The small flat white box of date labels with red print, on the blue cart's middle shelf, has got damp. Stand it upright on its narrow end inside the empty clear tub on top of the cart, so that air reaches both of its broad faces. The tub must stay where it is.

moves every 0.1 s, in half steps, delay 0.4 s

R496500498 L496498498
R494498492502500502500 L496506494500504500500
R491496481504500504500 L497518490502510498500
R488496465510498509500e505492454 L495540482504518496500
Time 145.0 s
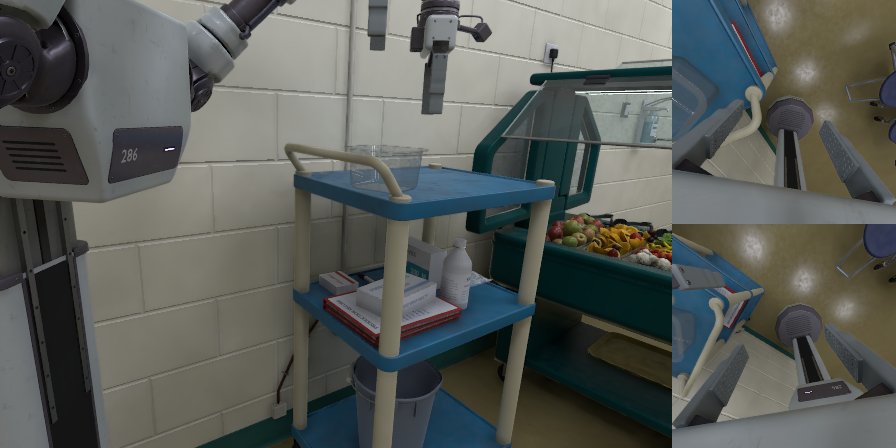C515 R513476406500600500489500401104e459414370 L542499440500600500489500401104e486425468

R485496447513496515500e506490434 L492562471508528496500
R480494429517496517500 L490584461510534495500
R479492417519496517500 L489600455512538493500
R479494413519494517500 L487610455513540491500
R479496411515494513500 L485612455511540489500
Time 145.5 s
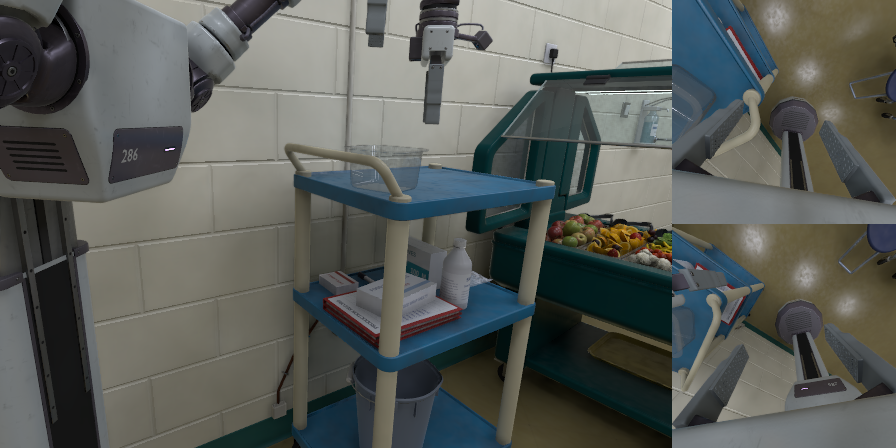C515 R511476400494600505490504401104e459412362 L541507437502600503478503403104e488427468

R481498411514494509500 L483610455509540486500e545558479
R481500409512492505500 L481610455507540484500e544560471
R483502413508492502500 L483608455507540482500
R485504421506492498500 L483606453505540482500
R488502439504494498500 L483604455503540480500e538574460
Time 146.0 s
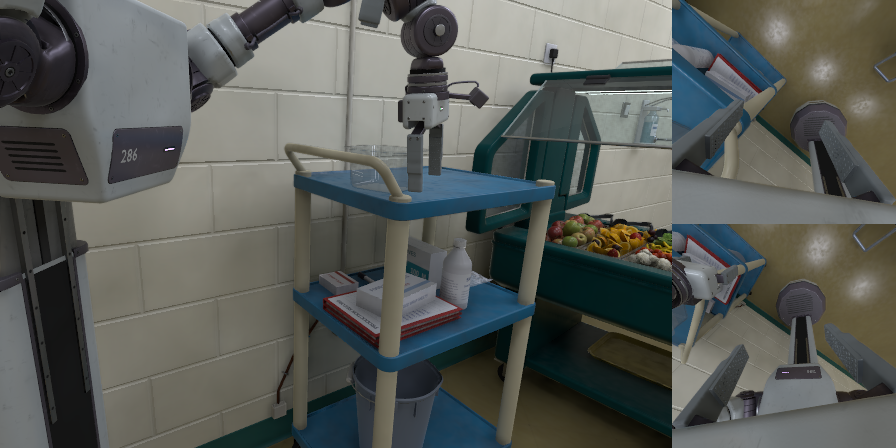C515 R508474381482597518493517402104e459411344 L539531427511599510450515415104e495435465

R491502457504494498500 L483602455503538480500e538586460
R493500478 L483602457503538478500
L483600457501538478500e530600460
L479598457501540476500e526610463
L479598457501538476500e520622467
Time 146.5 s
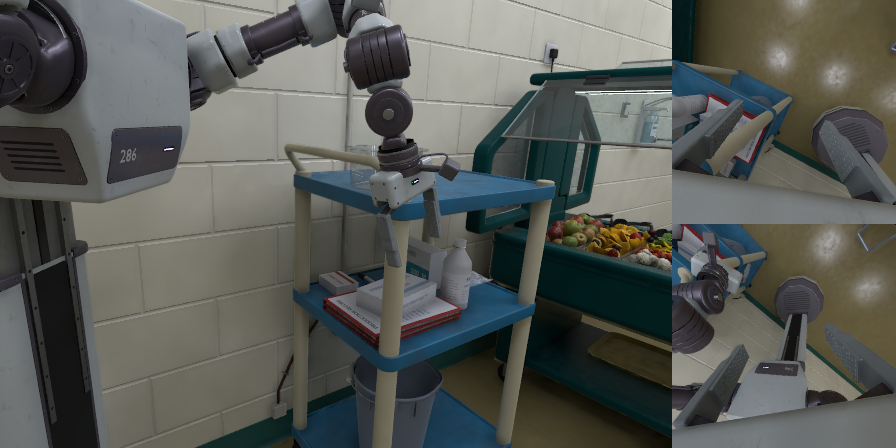C515 R505475361480595524499524403104e454411328 L535558415529595509427528437104e505450457

L477596457502536474500e514628467
L477594457500534470500e502638474
L474590458500530468500e493640478
L470588464498526466500e481636475
L465580474496520464500
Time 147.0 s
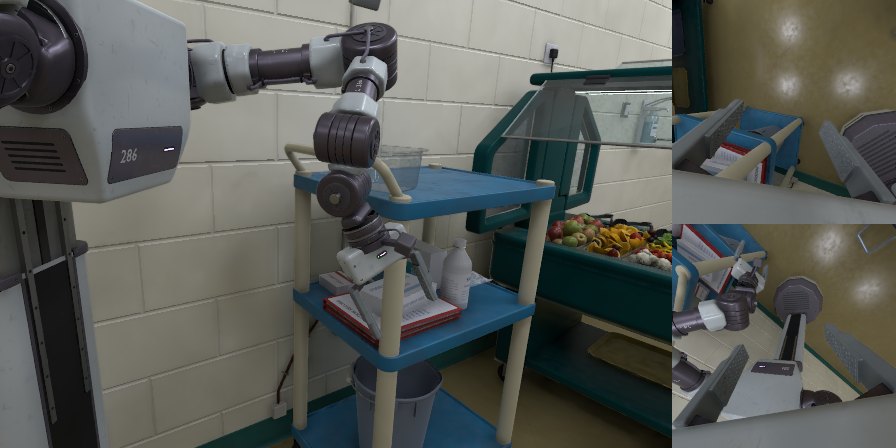C515 R504475360480595524500525403104e453411326 L531584404548588498418544464104e512476446

L459570486492516463500
L452552503488510465500
L442534527486504469500
L435520550491494479500
R498500504 L430510570501484490500
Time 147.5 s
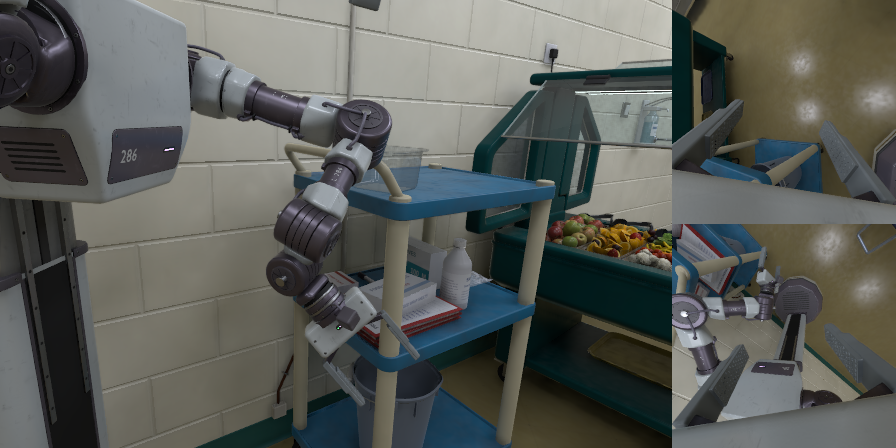C515 R504475360480595524500524403104e453411326 L523606394568571484427566481104e510509438

L433502586512478501500
L436496594517476511500e416574641
L444490597521478519500
L450488599523482523500
L460482604525486525500
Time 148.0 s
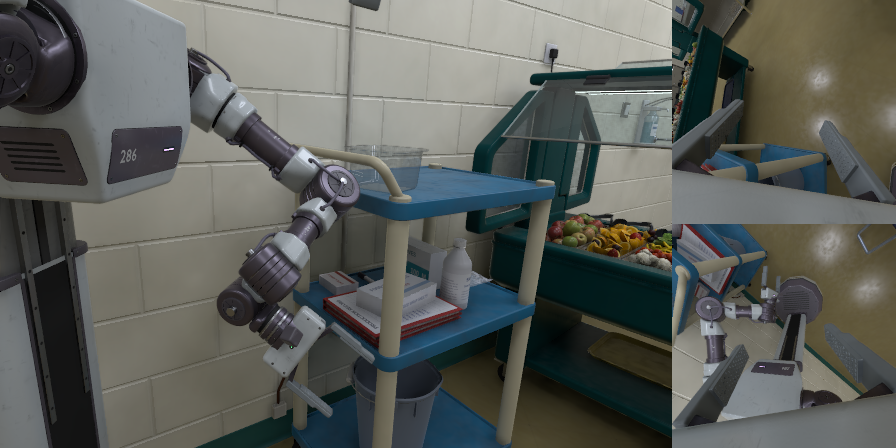C515 R504475360480595524500525403104e453411326 L506613406580558486440577476104e492545461

L468476608525490525500
L475474611525494523500
L479474611525498523500
L488478607525500523500
L492482606527502524500
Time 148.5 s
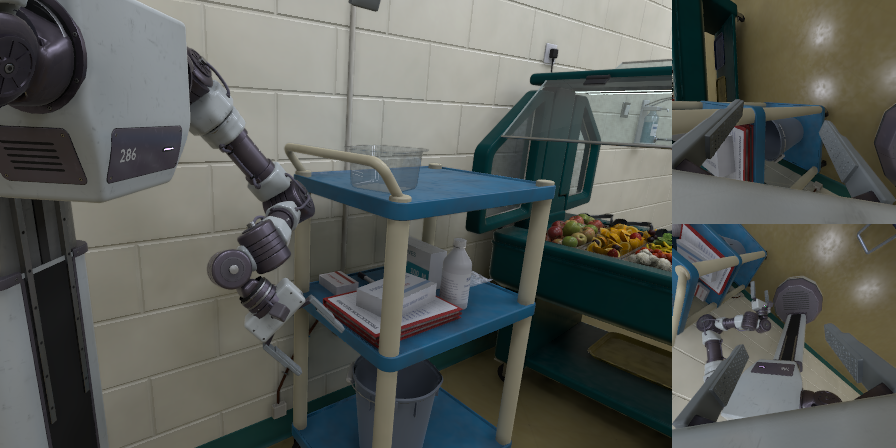C515 R504475360480595524500524403104e453411326 L495611429569572509430569480104e473553487

L498488602527502524500
L500492600527502524500e453470547
L504498600527500526500
L506502603527498526500
L508508607529496526500
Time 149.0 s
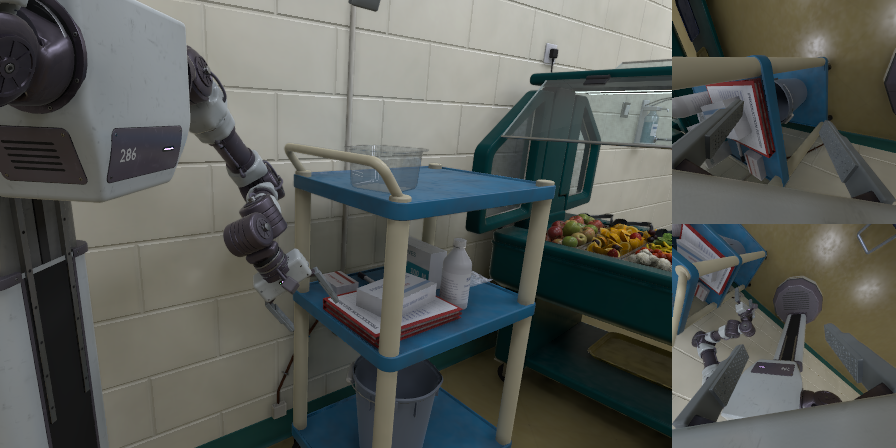C515 R504475360480595524500524403104e453411326 L491606456551581527417555492104e452548511

L511512611529494526500
L515518613526490528500
L519522615525486525500
L521524615525484523500
L523524612525482520500
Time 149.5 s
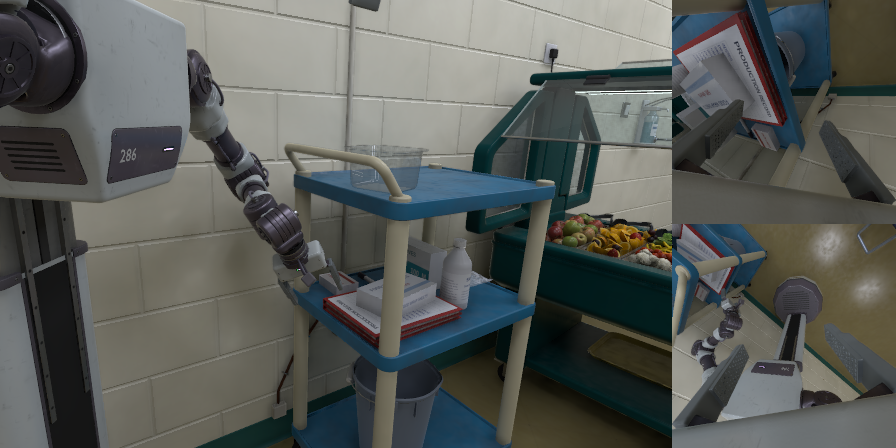C515 R504475360480595524500524403104e453411326 L492607482531583546406535501104e440543520

L526522606521480519500
L528520598519478517500
L531514592515474515500
L531508586513470515500
L530504576507468512500
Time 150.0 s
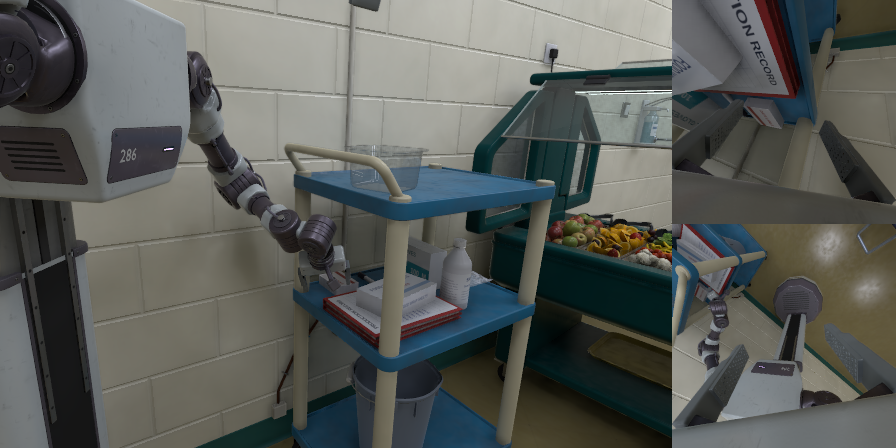C515 R504475360480595524500524403104e453411326 L498613514505575566401513492104e437549515

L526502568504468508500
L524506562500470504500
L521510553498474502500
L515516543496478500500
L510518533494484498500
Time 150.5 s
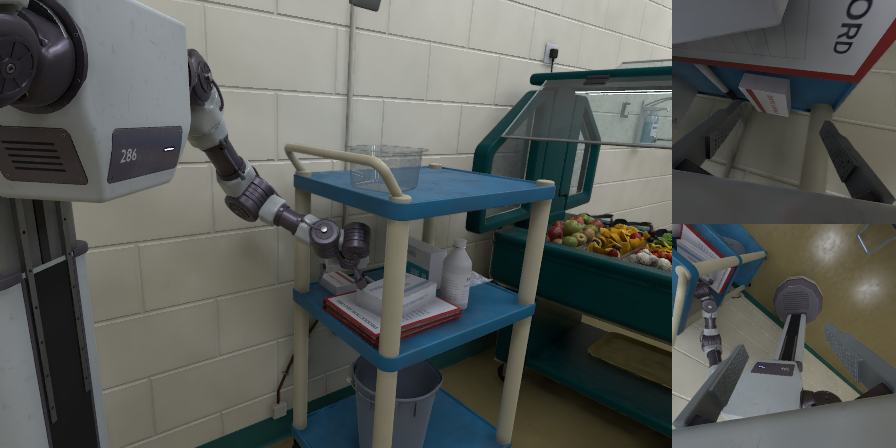C515 R504475360480595524500524403104e453411326 L504616534480568570405504470104e445553508

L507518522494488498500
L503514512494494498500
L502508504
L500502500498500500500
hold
